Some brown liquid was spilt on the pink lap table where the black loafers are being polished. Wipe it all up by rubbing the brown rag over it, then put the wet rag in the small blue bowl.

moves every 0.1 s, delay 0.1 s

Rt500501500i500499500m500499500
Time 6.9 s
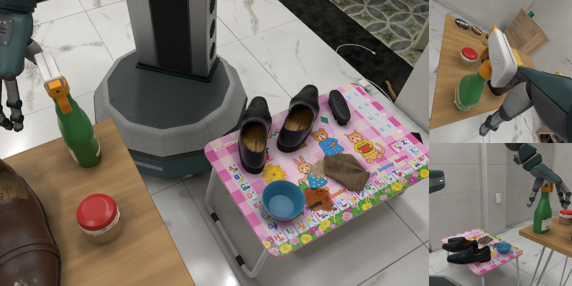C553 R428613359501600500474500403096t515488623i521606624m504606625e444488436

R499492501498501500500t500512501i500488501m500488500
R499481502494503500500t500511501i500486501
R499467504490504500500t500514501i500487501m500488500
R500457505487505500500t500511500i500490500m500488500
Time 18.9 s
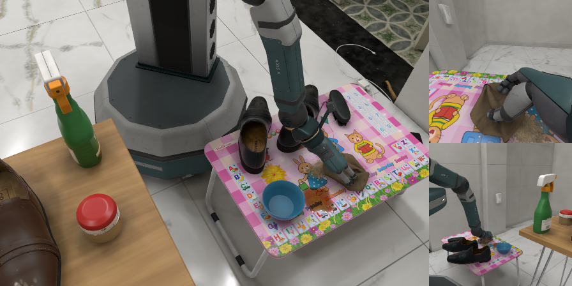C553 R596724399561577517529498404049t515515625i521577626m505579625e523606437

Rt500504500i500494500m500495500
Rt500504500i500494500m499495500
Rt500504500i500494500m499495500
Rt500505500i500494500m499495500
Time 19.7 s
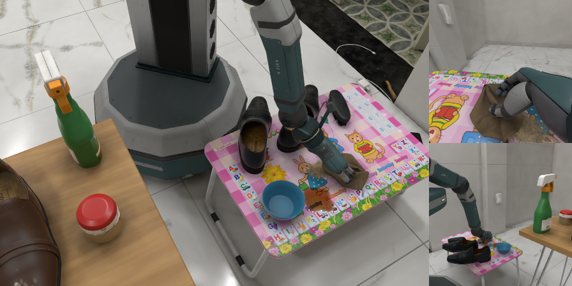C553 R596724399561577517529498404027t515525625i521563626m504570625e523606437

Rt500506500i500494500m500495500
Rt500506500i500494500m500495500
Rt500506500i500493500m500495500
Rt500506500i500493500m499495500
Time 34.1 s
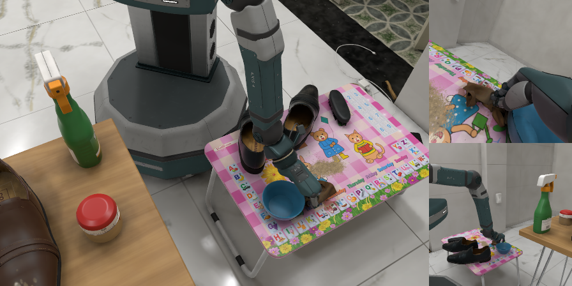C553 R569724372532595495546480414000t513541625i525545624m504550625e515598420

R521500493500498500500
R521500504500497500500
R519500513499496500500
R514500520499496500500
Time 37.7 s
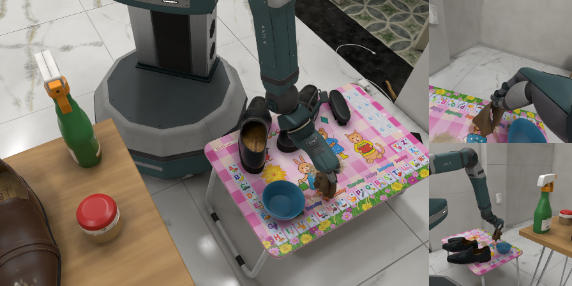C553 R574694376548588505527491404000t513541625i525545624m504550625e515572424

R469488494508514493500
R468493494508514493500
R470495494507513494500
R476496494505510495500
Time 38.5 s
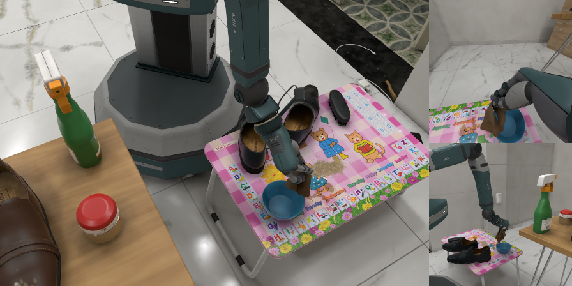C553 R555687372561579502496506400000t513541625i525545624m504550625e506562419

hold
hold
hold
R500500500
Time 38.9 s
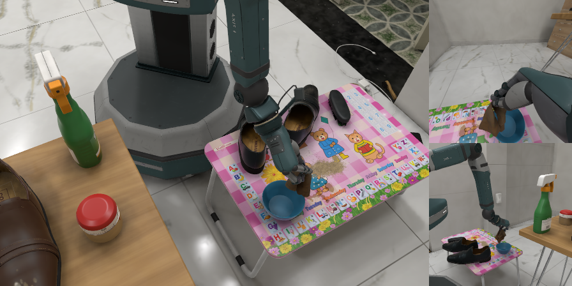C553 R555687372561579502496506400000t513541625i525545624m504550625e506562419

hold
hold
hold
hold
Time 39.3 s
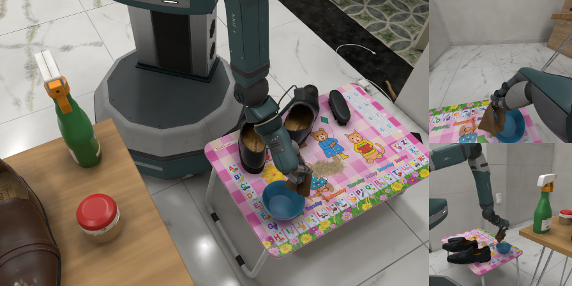C553 R555687372561579502496506400000t513541625i525545624m504550625e506562419

hold
hold
hold
hold
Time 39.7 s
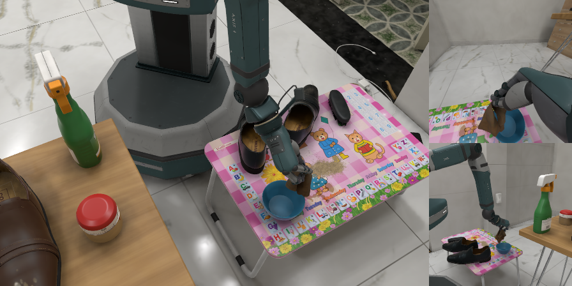C553 R555687372561579502497506400000t513541625i525545624m504550625e506562419

hold
R511501504498496502500
R524503508497492503500
R535505512496488504500
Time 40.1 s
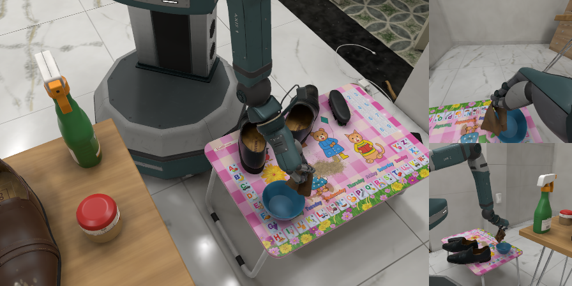C553 R559688373560580503501504400000t513541625i525545624m504550625e507562420

R542507516494486504500
R544512516493485504500
R540519515493486505500
R527528510494489505500
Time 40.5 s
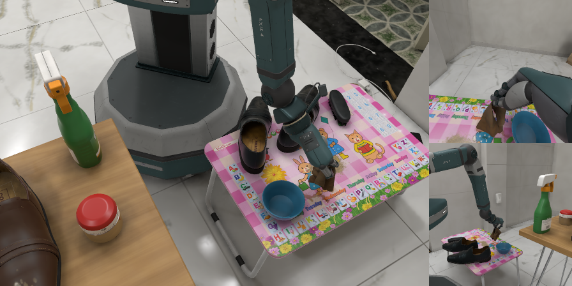C553 R576693379553584508521495402000t513541625i525545624m504551626e514568424

R513536506494492504500
R504540503494494503500
R501541501495495503500
R500541501495495503500
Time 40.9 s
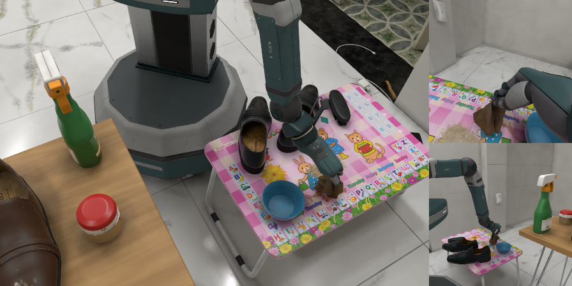C553 R581708382547588507534489406000t513541625i525545624m504551626e519583425

R500538499495496502500
R503529491497498501500
R504518484498500501500
R494508483499502501500
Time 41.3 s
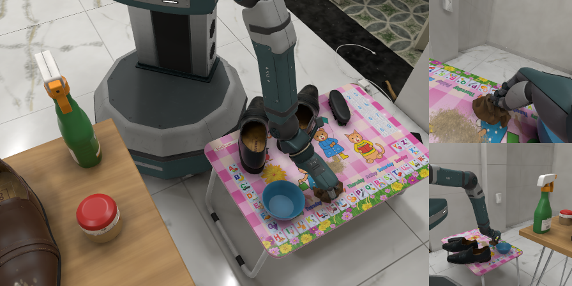C553 R582723379544590504538485409000t513541625i525545624m504551626e519599425

R482502487500504500500
R475502495500504500500
R474502504
R478502513
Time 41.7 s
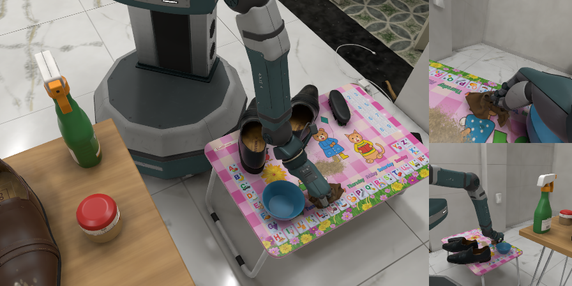C553 R575724375544590501535484408000t513541624i525545624m504551626e517601423

R486502520
R499502523501497500500
R512501521501496500500
R520501513501496500500
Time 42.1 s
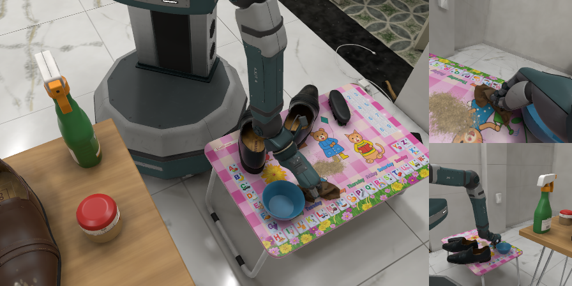C553 R572724383544590502537484408000t513542624i525545624m504551625e517598423

R525501504500496500500
R524501495
R521501488
R511501481501501500500
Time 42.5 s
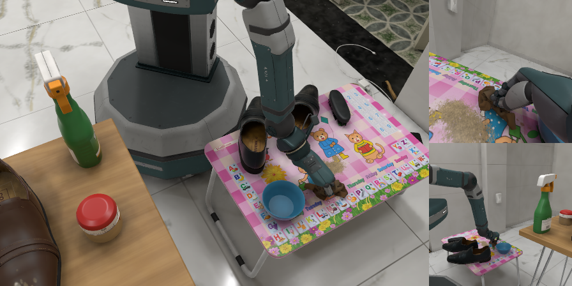C553 R582724383544590504540484410000t513542624i525545624m504551625e520600426

R500501478501503500500
R488501482500504500500
R479501487500504500500
R475501496500504500500
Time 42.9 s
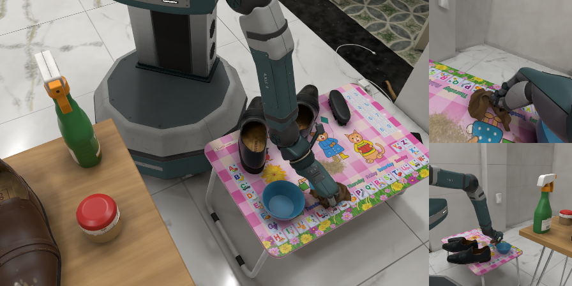C553 R580724375544590502537484408000t513542624i525545624m504551625e518603424

R474501504500503500500
R477501512
R483501519
R494501523501498500500
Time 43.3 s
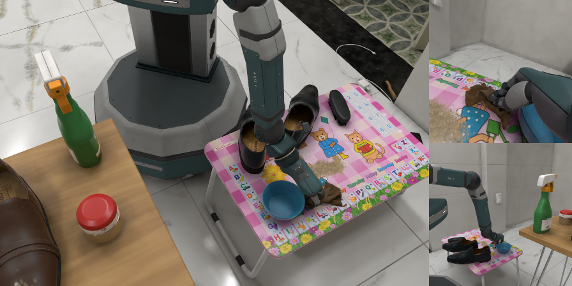C553 R571724377544590500534484407000t513542624i525545624m504551626e516600421

R505501523501496500500
R516501518500496500500
R523501511500496500500
R526501503501496500500
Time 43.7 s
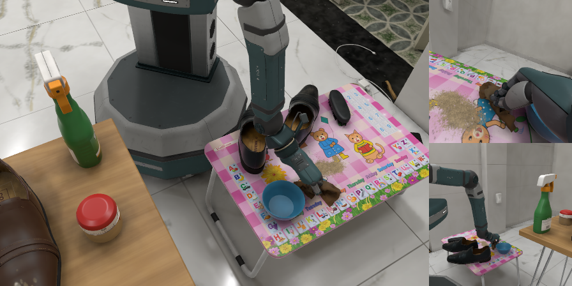C553 R574724385544590503538484409000t513542624i525545624m504551625e518598424

R525501496
R521501488
R515500481500501500500
R504500478500502500500
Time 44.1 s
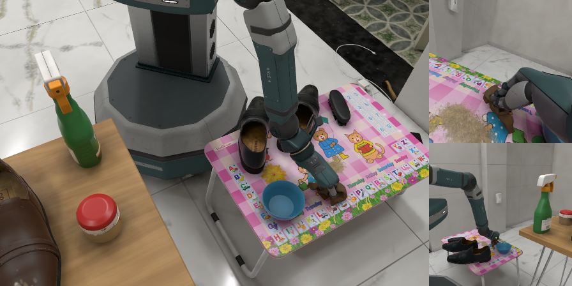C553 R584724382544590504541484410000t513542624i525545624m504551625e520601426

R493501478500504500500
R483500483500504500500
R477500490500504500500
R474500498500504500500
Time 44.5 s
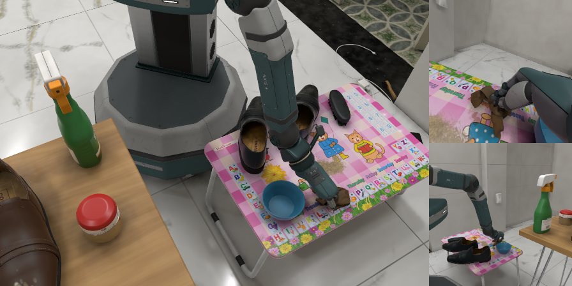C553 R580724374544590502536485408000t513542624i525545624m504551626e517603424

R474501505t504519493i495493497m500493497
R478500513500501500500t504521492i495492496
R483500519t504522491i495490495m501492496
R493501522500498500500
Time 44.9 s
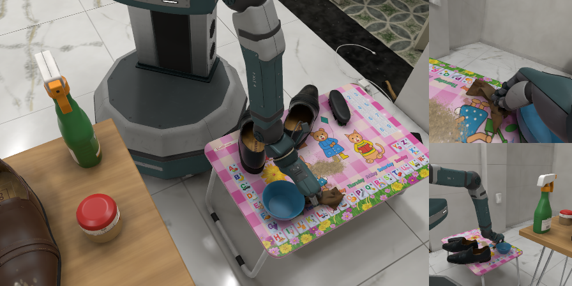C553 R570724377544590501533484407000t512543624i524547625m503552626e515599421

R505501523500496500500
R515500520500495500500
R522500514500495500500
R526500506500496500500t504518493i495490496m500492497
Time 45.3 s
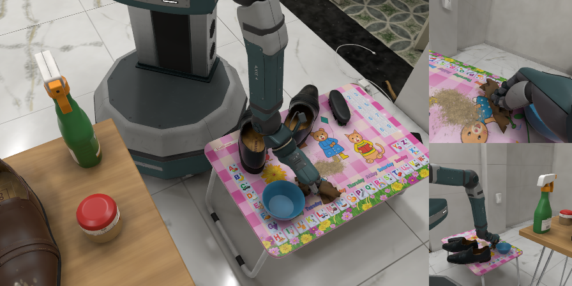C553 R572724386544590503538484409000t513543624i525547625m505552626e518598424

R526500499500497500500t503512496i496494498m500494498
R524500491t503510497i496495498m500495498
R521500485
R514501482500501500500
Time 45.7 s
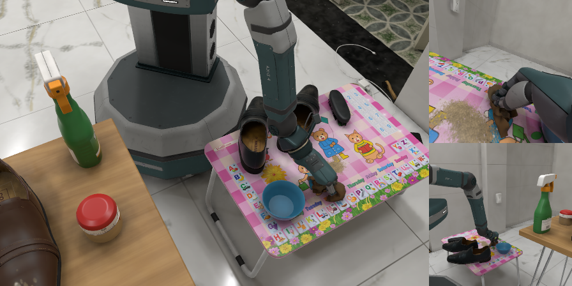C553 R583724384544590504541484410000t511542624i521548625m504552626e521600427

R508501482500502500500t505512496i499493497
R503501488
Rt505513496i499492497m501494497
Rt505514495i499491496m501493497
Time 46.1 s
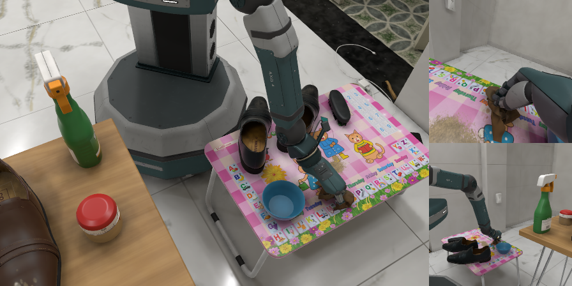C553 R586724378544590504540485410000t511542624i521549625m504553626e520604426

Rt505516495i499489496
Rt505518493i498488495m500492496
Rt505520492i497487494m500491495
Rt505521491
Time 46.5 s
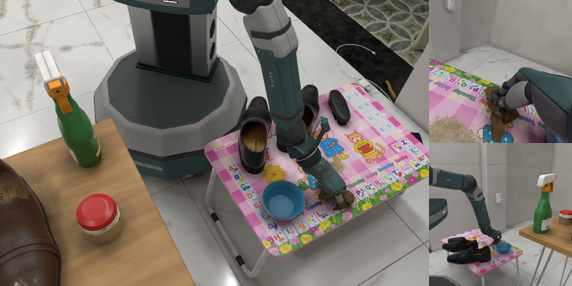C553 R586724378544590504540484410000t511542625i521549625m504553626e519604426

Ri499486494
hold
hold
hold
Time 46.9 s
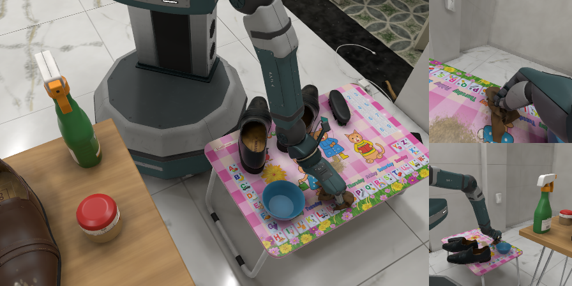C553 R587724378544590504540484410000t509542624i517549625m503553626e519604426

hold
hold
hold
hold
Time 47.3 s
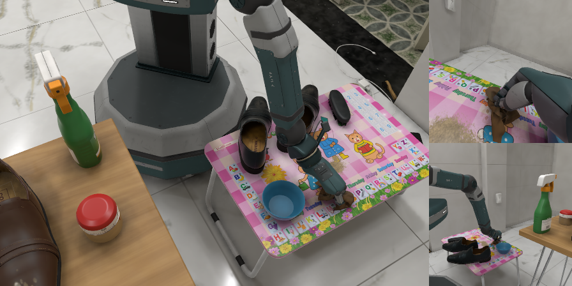C553 R587724378544590504540484410000t509542624i517549625m503553626e519604426

hold
hold
hold
hold
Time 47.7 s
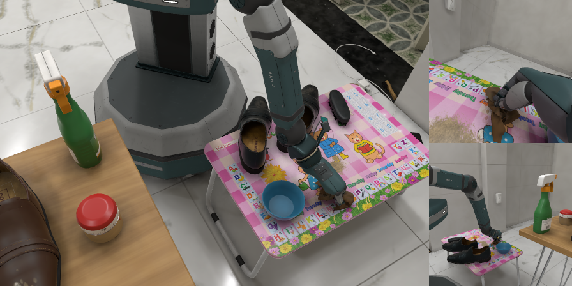C553 R587724378544590504540484410000t509542624i518549625m503553626e519604426

hold
hold
hold
hold
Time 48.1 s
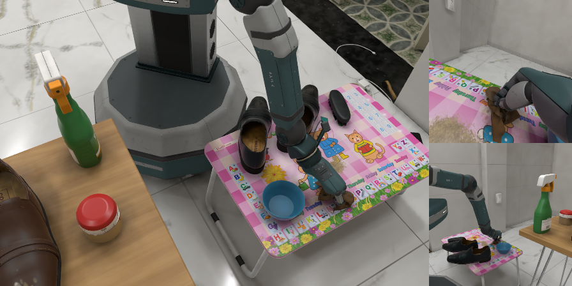C553 R587724378544590504540484410000t509542624i518549625m503553626e519604426

hold
hold
hold
R499501505498497502500
